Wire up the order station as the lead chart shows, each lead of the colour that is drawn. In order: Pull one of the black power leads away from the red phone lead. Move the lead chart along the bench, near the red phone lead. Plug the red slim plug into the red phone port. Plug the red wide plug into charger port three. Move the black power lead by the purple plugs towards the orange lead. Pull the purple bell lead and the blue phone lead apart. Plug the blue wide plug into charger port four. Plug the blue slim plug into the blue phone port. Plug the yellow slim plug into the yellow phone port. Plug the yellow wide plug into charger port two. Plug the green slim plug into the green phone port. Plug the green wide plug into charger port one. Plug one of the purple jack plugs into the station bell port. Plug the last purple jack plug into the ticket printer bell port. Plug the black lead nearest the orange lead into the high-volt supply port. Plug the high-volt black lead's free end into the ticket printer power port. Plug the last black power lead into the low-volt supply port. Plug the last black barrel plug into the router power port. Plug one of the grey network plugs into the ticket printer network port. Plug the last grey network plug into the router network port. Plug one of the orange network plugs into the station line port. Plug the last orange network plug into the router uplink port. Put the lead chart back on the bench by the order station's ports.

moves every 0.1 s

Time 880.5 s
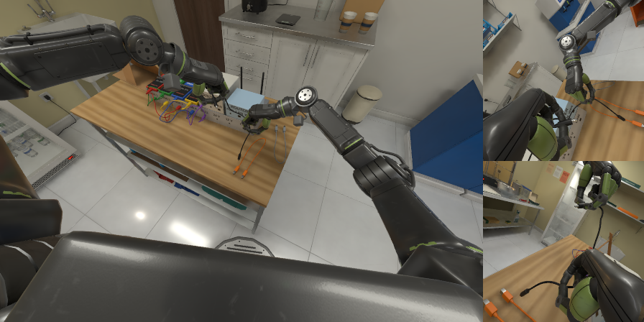C556 R505612358461591490409463520000t518538607i519551608m507545563r490543556l478542551e582585296 L477577357505599516412512454000t517464606i519445608m507455563r490457556l478458551e389531298 E507557

L499495501498477496500
L498495502498474496500
L498495502498473496500
L499495502498472496500
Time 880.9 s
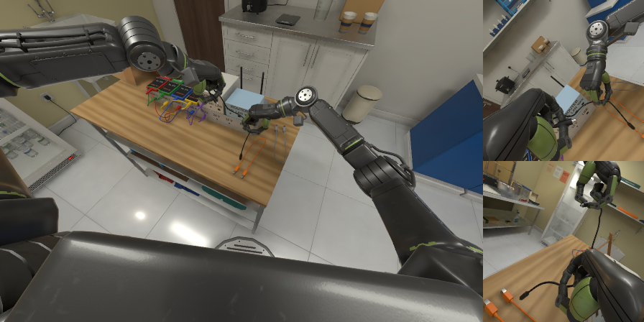C556 R505612358461592491409463520000t518538607i520551609m507546563r490543556l478542551e582585296 L476575358506599514435515425000t517464606i519445608m507455563r490457556l478458551e390528297 E507557

R501499499 L499495501499471496500
R501499500501500501500 L498496501499471495500
R500499501501501502500 L498498501498471495500e513492509
R500499501501502502500 L497500501498472496500
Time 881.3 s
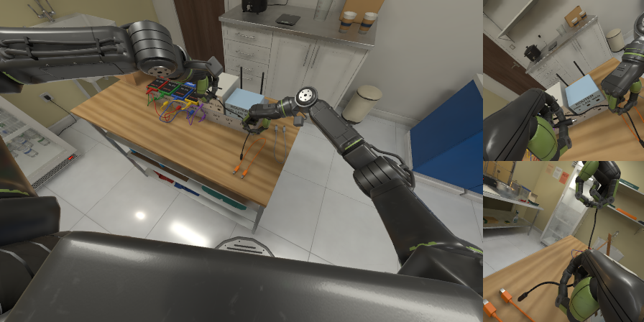C556 R505612359460591492410462520000t518538607i520551609m507546563r490543556l478542551e582585295 L475574359507599514474515405000t517464606i519445608m507455563r490457556l478458551e393525300 E507557

R500499502501503503500 L497500502498472496500
R500499503501504504500 L497502502498471496500
R500498504501504504500 L496504502498472496500e520494512
R499498504502504504500 L495505503498472495500
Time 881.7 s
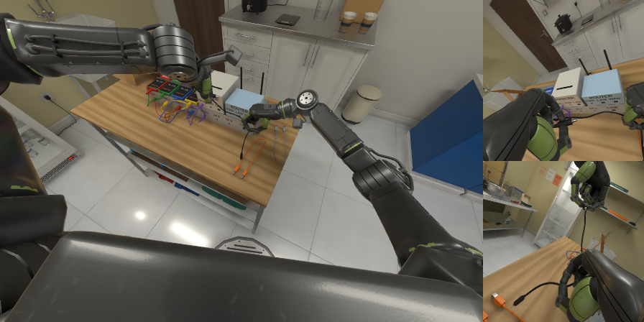C556 R504612360455589495413457524000t518539607i520551609m507546563r490543556l478542551e582587294 L473576360507599514516513402000t517464606i519445608m507455563r490457556l478458551e400523305 E507557

R498499505502505505500 L494506504499472494500
R498499506502506506500 L492510506499473493500
R499499506502505505500 L492511507499475492500
R499499502501503503500 L495507504500484494500
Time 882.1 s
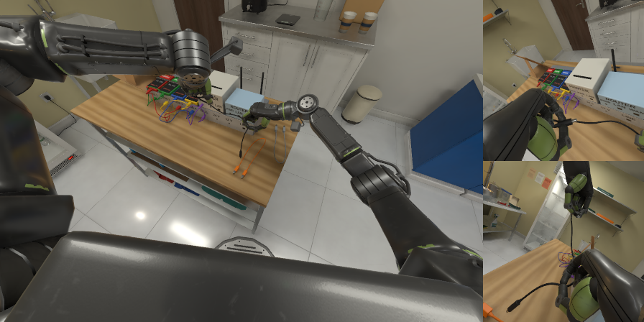C556 R503612363448585501418450529000t518539607i520551609m507546563r490543556l478542551e582590292 L470580364512598516555507416000t517464606i519445608m507455563r490457556l478458551e405524309 E507557

hold
hold
hold
R501499499
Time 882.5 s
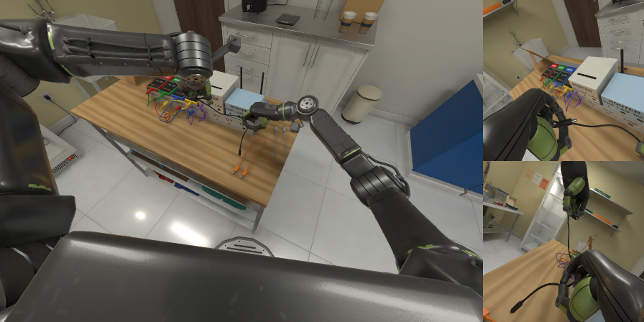C556 R503612364447585502419449530000t518539607i520551609m507546563r490543556l478542551e582591292 L470580364514598517559506419000t517464606i519445608m507455563r490457556l478458551e406525309 E507557

hold
hold
hold
hold
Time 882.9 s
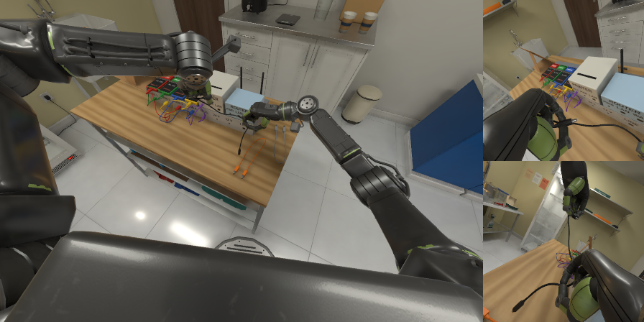C556 R503612364447585502419449530000t518539607i520551609m507546563r490543556l478542551e582591292 L470580364514598517559506419000t517464606i519445608m507455563r490457556l478458551e406525309 E507557

hold
hold
R499499503501503503500 L495507504500489495500e503504503
R498499508502506505500 L490516510500479490500e503509505
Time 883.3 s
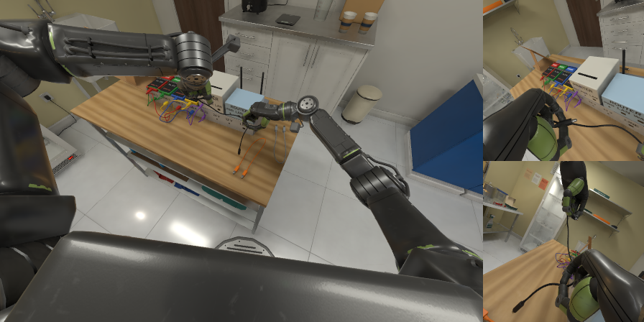C556 R503612365446584503421447531000t518539607i520551609m507546563r490543556l478542551e581591292 L469582365515597518564504423000t517464606i519445608m507455563r490457556l478458551e406526310 E507557

R497500509502507506500 L487524514501475488500
R497500509503507506500 L486530515501475487500
R497500509503506505500 L485537515501478489500
R497499508502505504500 L485541516501482491500
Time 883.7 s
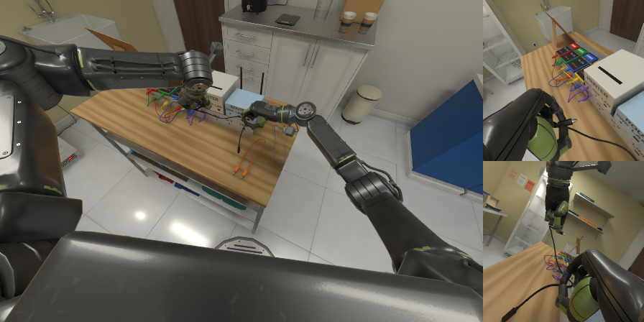C556 R501612369440579512429440536000t518539607i520551609m507546563r490543556l478542551e579595290 L463595372525593526586491451000t517464606i519445608m507455563r490457556l478458551e406535312 E507557

R497498508502505504500 L487544515501487494500e503524505
R497499507502505503500 L489543514501491496500e504521504
R498499506502505503500 L493538511501494497500e507520505
R499499504501504502500 L496532509501496498500e506519504
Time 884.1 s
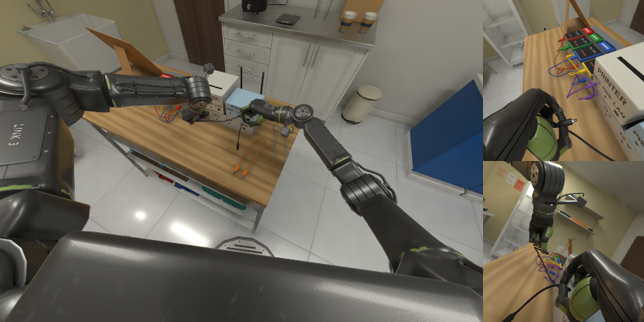C556 R499612373437575518435436539000t518539607i520551609m507546563r490543556l478542551e577597289 L458614379528591531592484464000t517464606i519445608m507455563r490457556l478458551e408544314 E507557

R499498503501503502500 L497527507501497499500e507516503
R498499503501502502500 L498528506e509516504
L500527507e510516504
R500499501501501500500 L500527506e511515504
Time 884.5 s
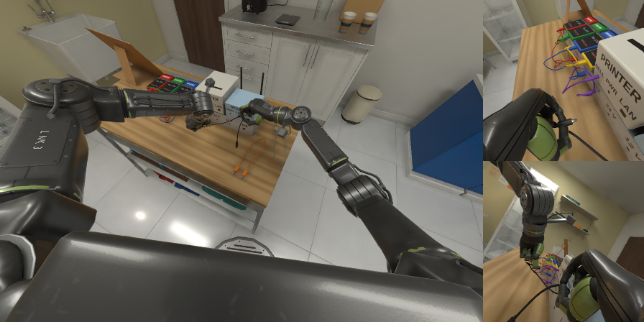C556 R498612375435573521437433541000t518539607i520551609m507546563r490543556l478542551e575598289 L457627383528591532593483467000t517464606i519445608m507455563r490457556l478458551e411551315 E507557

L500527505
L501525506
L500522505
L500517504
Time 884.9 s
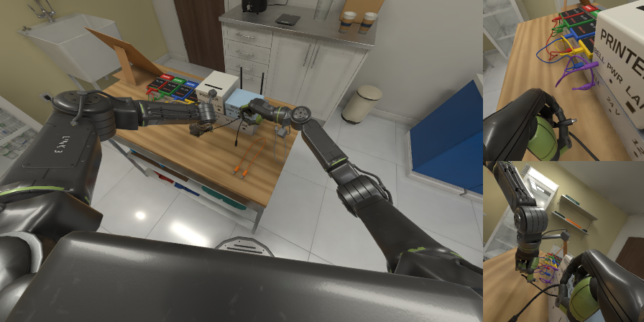C556 R498612375436574522437433541000t518539607i520551609m507546563r490543556l478542551e575598289 L457639386528591532593483467000t517464606i519445608m507455563r490457556l478458551e415558316 E507557

L500509501
hold
hold
hold
